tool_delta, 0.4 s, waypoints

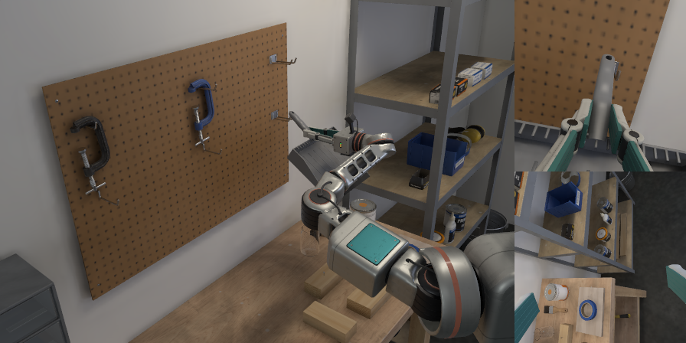R 926 525 1336, -5 73 68, 82 42 -40, 144. L 158 654 1606, -76 5 65, 65 0 76, 21. Camera 1176, -2 44 90, 100 4 0

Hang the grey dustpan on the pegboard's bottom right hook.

R500501499500500500501 L473500518500506500479
